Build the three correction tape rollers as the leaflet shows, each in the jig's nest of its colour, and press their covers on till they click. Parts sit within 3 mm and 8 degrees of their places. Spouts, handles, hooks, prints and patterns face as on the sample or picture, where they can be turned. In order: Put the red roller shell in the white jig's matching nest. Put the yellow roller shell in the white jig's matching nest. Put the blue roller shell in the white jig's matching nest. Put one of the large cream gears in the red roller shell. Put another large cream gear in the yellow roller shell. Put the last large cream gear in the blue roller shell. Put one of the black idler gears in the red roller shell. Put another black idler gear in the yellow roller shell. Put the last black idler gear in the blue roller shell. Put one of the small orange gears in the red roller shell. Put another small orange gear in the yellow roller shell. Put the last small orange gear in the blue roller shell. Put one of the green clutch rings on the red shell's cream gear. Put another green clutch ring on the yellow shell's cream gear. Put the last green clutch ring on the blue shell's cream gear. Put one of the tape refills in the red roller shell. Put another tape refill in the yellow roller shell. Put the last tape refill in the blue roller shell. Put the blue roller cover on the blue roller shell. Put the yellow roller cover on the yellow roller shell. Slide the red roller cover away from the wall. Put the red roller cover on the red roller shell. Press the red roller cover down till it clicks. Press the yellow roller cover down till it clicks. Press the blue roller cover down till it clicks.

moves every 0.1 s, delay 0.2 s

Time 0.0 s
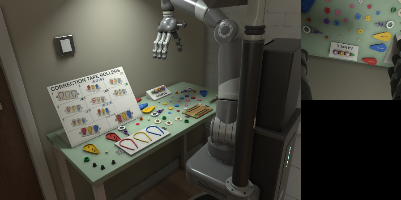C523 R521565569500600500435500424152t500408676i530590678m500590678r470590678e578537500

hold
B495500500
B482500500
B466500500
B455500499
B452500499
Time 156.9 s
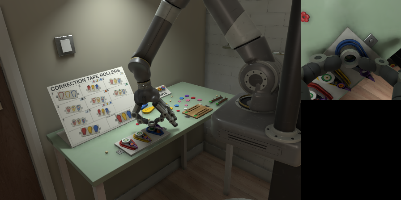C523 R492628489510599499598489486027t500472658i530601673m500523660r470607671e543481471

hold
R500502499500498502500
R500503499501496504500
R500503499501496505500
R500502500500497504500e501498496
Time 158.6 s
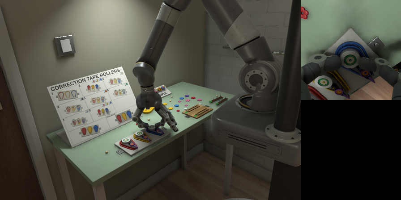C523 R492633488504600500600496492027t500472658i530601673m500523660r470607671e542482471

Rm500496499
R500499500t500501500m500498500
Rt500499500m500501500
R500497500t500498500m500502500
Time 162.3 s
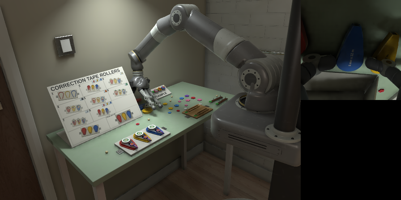C523 R474637553498597476580488442048t500463659i530624658m500535661r470625657e534518507

Rm500495500
Rt500502500m500499500
Rt500504499i500499500m500496498r500497503
Ri500496503m500495498r500494505
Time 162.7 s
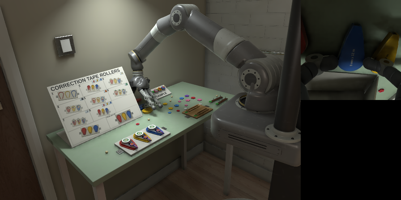C523 R474637552498597476580488442040t500467658i530624658m500531661r470625657e534518507

Rt500504499i500494505r500493506
R500499500t500505499i500495504m500493498r500492506
R502495500i500495503r500492506
R504490501500499500500i500496503m500493497r500492506
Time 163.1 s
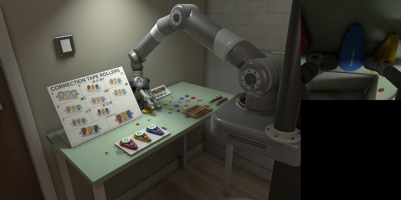C523 R474636553498597476580488442040t500468658i530614666m500531660r470618662e534518507

R509488502500492500500i500497502r500492505
R513488503500484500500r500492505
R519488504500476500500t500504498r500492505
R524487505501470500500i500498501r500492505e511491503
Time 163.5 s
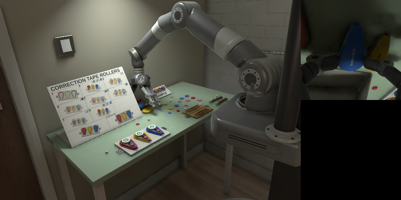C523 R478632553500597476587488452040t500468658i530608670m500531661r470608669e536515507

R528489505501467499500i500497502r500492505
R530489506501466499500i500497502r500493504
R530491505500465499500i500497502
R531491505500465499500i500499501
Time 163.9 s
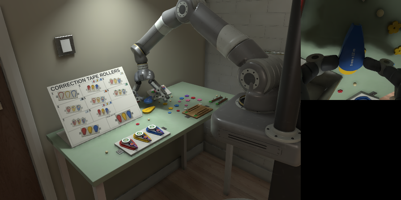C523 R490627555511597481599488498040t500468658i530606671m500531661r470599675e541510507

R532492503500465500500
R532492501501465500500e520479494
R533493498501465500500i500502498r500499500
R532494494501466500500
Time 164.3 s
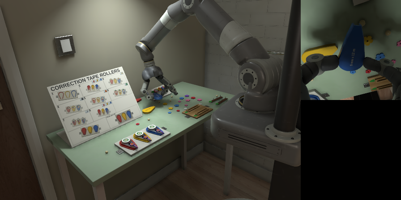C523 R504623557519598490586488550040t500468658i530605672m500531661r470597676e548501504

R530495487501466500500
R526497480500465500500i500496502r500499500
R519498474500465500500i500493504
R511499469500466500500
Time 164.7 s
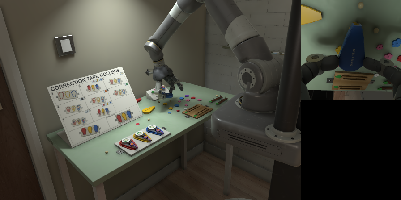C523 R517621552521598503548488587040t500468658i530606671m500531661r470596676e558490497

R504500466500466500500i500495503e513482481
R499500466500466500500e511484482
R496500467500466500500e509486482
R493500467500466501500
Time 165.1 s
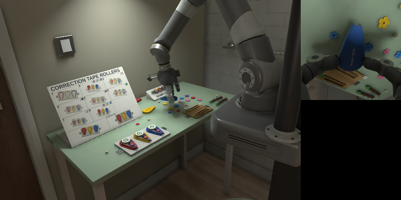C523 R519621538516598513497487599040t500468658i530599675m500531661r470595676e563482488

R492500468499466501500
R491500469499466500500
R490500469499466500500
R489500470499466501500
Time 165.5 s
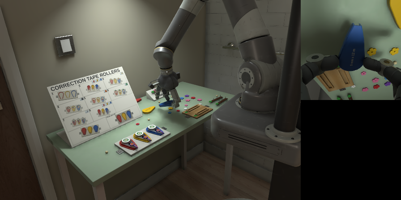C523 R515621524506598519447487584040t500468658i530599675m500531661r470595676e566477481

R489500470499466501500
R489500470499466501500
R489500470499466500500e509497498
R490500471499466500500
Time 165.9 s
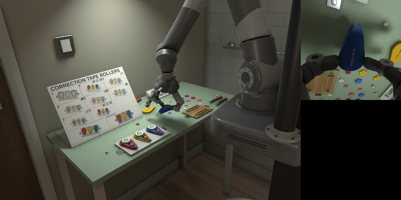C523 R510621510495598519412487545040t500468658i530599675m500531661r470595676e569474476

R490500471498465500500
R488500471498465500500
R488501471498466500500
R487501472498466501500
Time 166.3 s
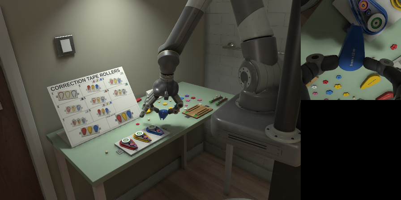C523 R505621497487598513401487494040t500468658i530599675m500531660r470595676e572474477

R484503475499466500500
R481505481499467500500e498515530
R481508492499472500500e497519535
R486510504499479500500
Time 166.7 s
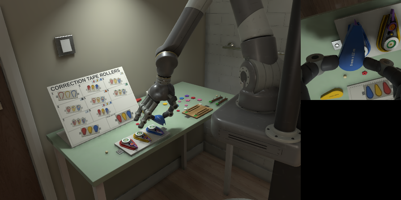C523 R498622486483598503417487445040t500468658i530599675m500531661r470595676e572478485

R490511506499487500500
R494510504499493500500
R498506502
R499502501
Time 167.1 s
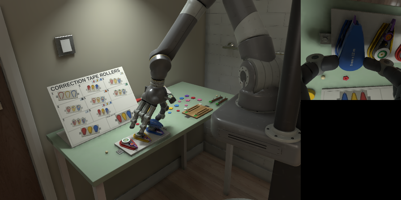C523 R493627488483599498432487428040t500468658i530599675m500531661r470595676e570485496

R500500500
hold
R500500500501500501500
R500503501501501501500
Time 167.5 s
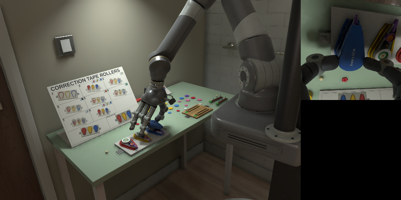C523 R493627488483598498432486428040t500468658i530599675m500531661r470595676e570485496

R501505501500502501500
R501506501500501501500
R501506500
R500506500
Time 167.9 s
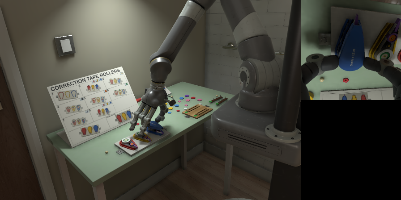C523 R493629488481598499431486429040t500468658i530599675m500531660r470595676e568485496

R500506500
R502504500
R502503499
R501501500
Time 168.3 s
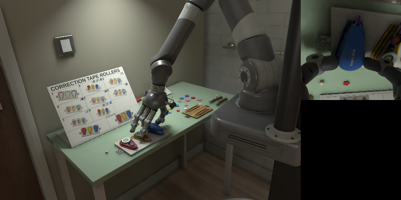C523 R493632488481598499431486429040t500468658i530599675m500531660r470595676e567486496

hold
R499501499
R497501498
R498500498
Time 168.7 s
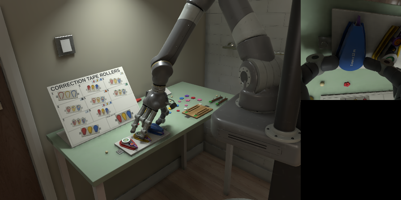C523 R493632488481598499431486429040t500468658i530599675m500531660r470595676e566486496

R500500499
R500501500
R500502502
hold
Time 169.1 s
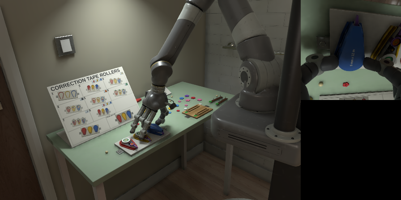C523 R493632488481598499431486429040t500467658i530599675m500531660r470595676e566486496

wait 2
R500500501t500502499m500497499
Rt500501500m500499500
R500499500t500498500m500502500
R500497500t500497500m500503500
R501492501500501500500t500495501m500504502
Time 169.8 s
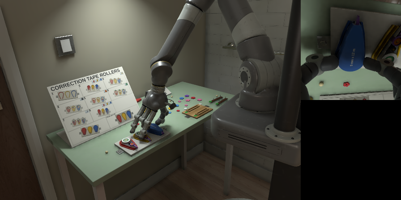C523 R493632488481598499431486429041t500467658i530599675m500532660r470595676e566486496

R502487503500502500500i500509495m500503501r500510495
R507485510499508499500i500514491r500519489
R512485520498515498500i500519488r500520488
R517490534497522497500i500517488r500519487
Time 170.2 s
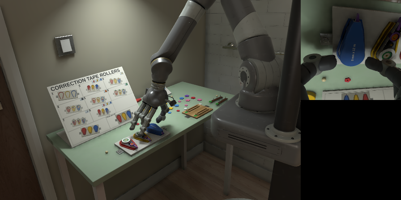C523 R494627490482598500427486433049t500463658i530605672m500535661r470603672e571484494

R520496544496526496500i500512490r500513491
R522499548495528497500i500507494r500508494
R524500548495529497500i500504496r500504497e519507512
R527500547495529497500
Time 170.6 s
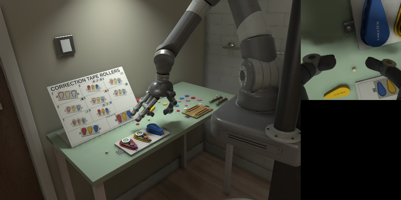C523 R503624508486599500407487465049t500463659i530622659m500535661r470623659e579483496

R528500547494528498500r500501499
R523500548494527499500i500501499
R514500548494526499500
R491502543494525500500
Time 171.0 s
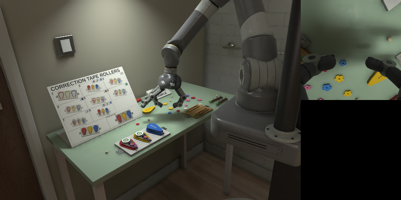C523 R515624528488599496401488509049t500463659i530624657m500535661r470624658e588487501

R468503534495524500500r500502498
R454505518495523501500
R450508505496522502500
R455509498497518502500e473516510
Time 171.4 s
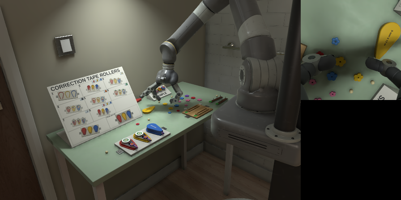C523 R504626543485598491412490546049t500463659i530624657m500535661r470623659e581495510

R462510495497513502500r500503497
R471511494498506502500
R480511496
R489507498500500501500
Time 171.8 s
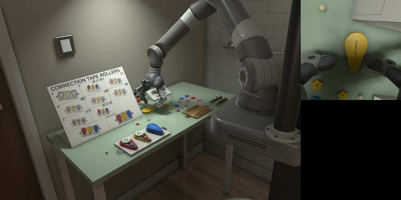C523 R489630542481598490423492563049t500463659i530624657m500535661r470623659e573501513

hold
hold
hold
R500505499
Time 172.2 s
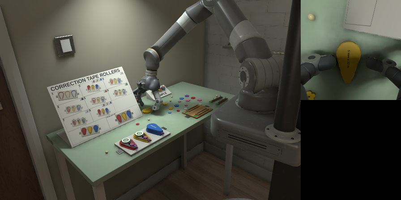C523 R485632542480597490423491564049t500463659i530624657m500535661r470622659e569504515

R501509498
R501509498
R500507499
R500505500
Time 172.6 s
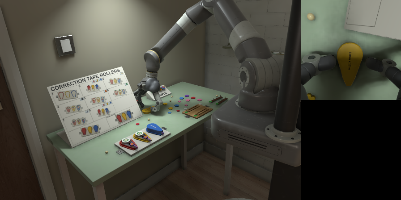C523 R485635541480597490423491563049t500463659i530624657m500535661r470622659e568505516

R500504501
hold
hold
hold
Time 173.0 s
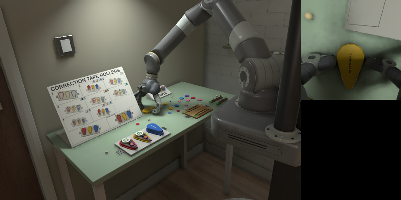C523 R485637541480597490423491563049t500463659i530624657m500535661r470622659e568506516

Rt500505499m500495499r500502498
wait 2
Rm500494500r500503497
Rt500502500
Rt500504499i500499501m500497498r500503497
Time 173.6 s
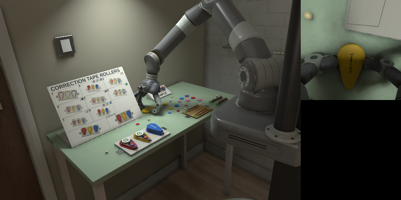C523 R485637541480597490423491563040t500467658i530624657m500530661r470621660e568506516

Rt500506498i500496504m500496497r500499500
Ri500494505r500497503
Rt500505499i500492506m500494498r500496503
Ri500492506r500496503
R500497500i500492506m500492497r500495504
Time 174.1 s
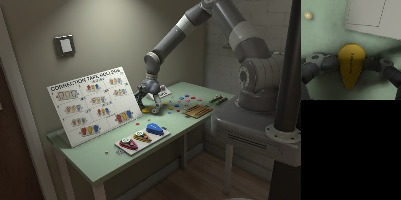C523 R485637541480597490423491563040t500468658i530619662m500531660r470617664e568506516

R500492499i500492505r500492505
R500483499500503500500i500492505r500493505
R500473498500510500500i500492505
R501463496500516499500i500492505r500494503
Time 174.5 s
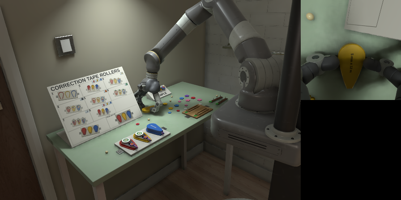C523 R485633541480597490424491565039t500468658i530609668m500531660r470609669e569504515

R502455492501520499500i500492504r500497502
R503453485501523499500i500492504r500498501
R506456476500524499500i500493504r500496502
R509468466500524499500i500495503r500498501e505466454
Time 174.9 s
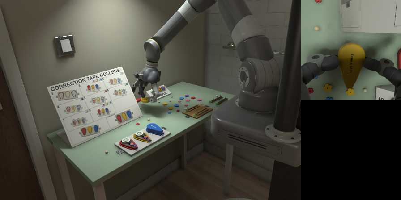C523 R486614537479598497447491584039t500468658i530600673m500531660r470605672e570488500

R511484456500524498500r500498501e501472454
R509495450500524498500r500497501e496477455
R506499448500524498500
R504500448500524498500
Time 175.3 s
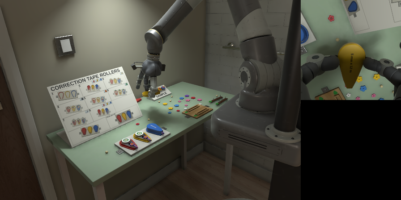C523 R490606519481598506481491598039t500468658i530595676m500531660r470601674e570475479

R500500448499524499500t500504498r500496501
R496500448499524499500
R493500448499524498500r500496502
R486502451499524498500
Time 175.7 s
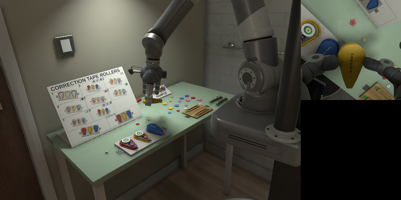C523 R490606497486598511518491598039t500468658i530595676m500531660r470596675e567470463

R478505456499524498500
R476516467499524499500
R481533480499524499500
R489541491499521499500e460520513
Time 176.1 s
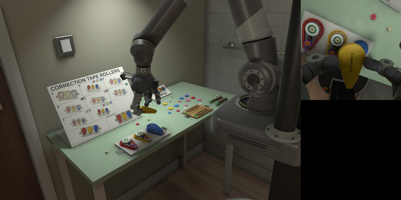C523 R482609478493599514551491585039t500468658i530595676m500531660r470594677e557472459

R495537497499517500500e468517511
R499527499500512501500e478512506
R500519499500506500500e486509503
R501512500500502500500
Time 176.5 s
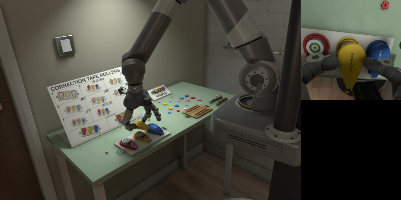C523 R479624475498599515572491569039t500468658i530595676m500531660r470594677e542479464

hold
hold
hold
hold
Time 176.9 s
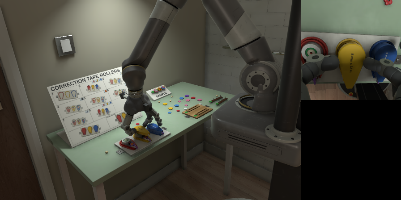C523 R479627475498599515573491568039t500468658i530595676m500531660r470594677e540481464

R500500500i500505498r500505498
hold
Ri500505498r500505498
Ri500505498r500505498
Ri500505497r500505498
Ri500505497r500505497
Ri500505497r500505497
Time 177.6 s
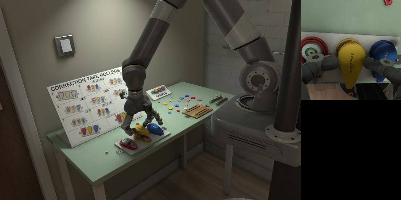C523 R479627475498599515573491568039t500468658i530602673m500531660r470601674e540481464

hold
hold
R500502499
R500504497501500501500
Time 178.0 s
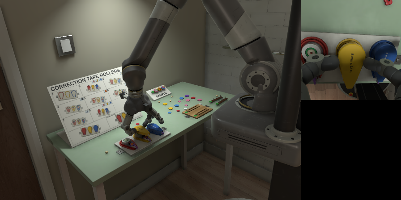C523 R479627475498599515573491568039t500468658i530608670m500531660r470607671e540481464

R501504497
R501503499501500500500
R500504500
R499505500
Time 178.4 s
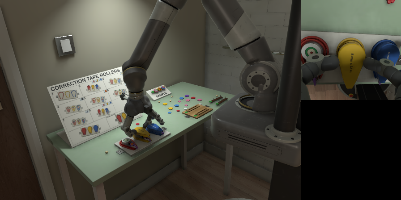C523 R479629474498599516573491567039t500468658i530608670m500531660r470607671e539481463

R500506500
R500505500
R501504500
R502502500
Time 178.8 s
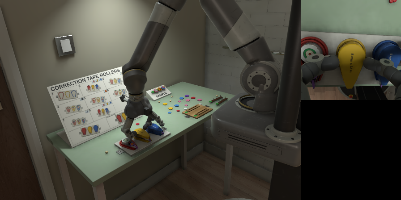C523 R479631475498599516573491567039t500468658i530608670m500531660r470607671e537482463

R502501500
hold
R498501499
R497500498
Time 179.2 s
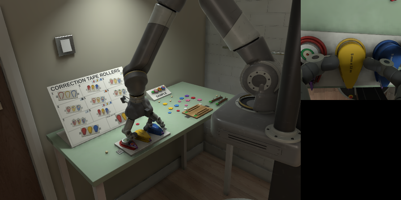C523 R479632474498599516573491568039t500468658i530608670m500531660r470607671e537483463

R499500498
hold
R500501500
R500502502
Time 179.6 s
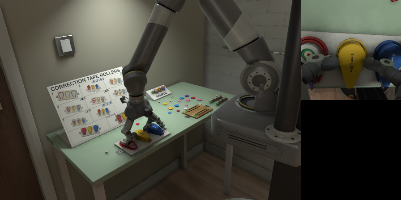C523 R479632474498599516573491567040t500469658i530608670m500531660r470607671e537483463

hold
hold
Ri500504497r500504497
Rm500493498
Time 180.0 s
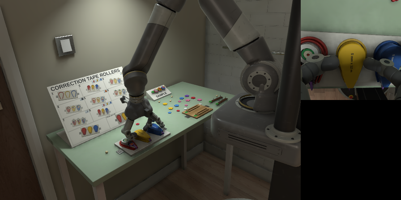C523 R479632474498599516573491568040t500468658i530608670m500531660r470607671e537483463

Ri500504497r500504497
Rt500502499i500501499m500496499r500501499
R500501501t500501500i500498502m500499500r500498501
R500500501t500499500m500501500r500497502
Rt500497500m500503500
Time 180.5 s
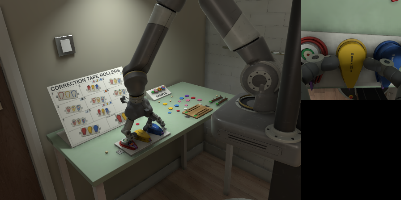C523 R479632474498599516573491568040t500468658i530612667m500531660r470611668e537483463

R500498500t500495500m500504501
R500495500m500504502
R500492500t500497501i500505496m500502501r500505497
R500490500r500511492
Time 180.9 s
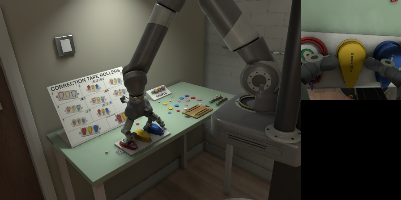C523 R479632474498599516573491568045t500466658i530610669m500534661r470608670e537482463

R500490500t500499501i500505496r500512491
Rt500499501i500513489r500510492
Ri500512490r500507494
R500500500i500512490
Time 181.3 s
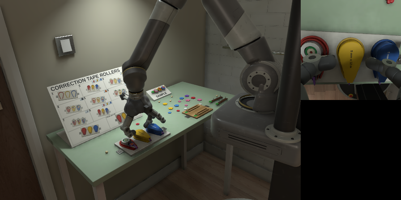C523 R479628474498599516573491567049t500463658i530610669m500535662r470617663e540481462

Ri500508493
R500495500t500497505i500507494m500507510
R500484501501502500500t500488515i500506494m500509514r500501499
R502470502501506501500t500485516i500503497m500508512
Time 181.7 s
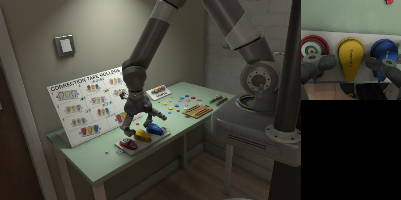C523 R479627474498599516573491568049t500463659i530619662m500536662r470624658e540480462

R504457502501511501500i500505496m500509508
R511454508501515501500i500503497m500506504
R523466519501516501500i500503497
R532482530501517501500i500505496
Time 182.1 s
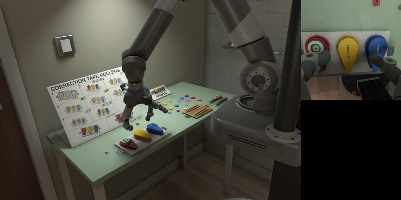C523 R480613475498598518581491558077t500448676i530620661m500548677r470624657e552473456

R533493540501517501500i500505496
R531498545501516501500
R530500547501516500500i500504496
R526500549502516500500e505500513
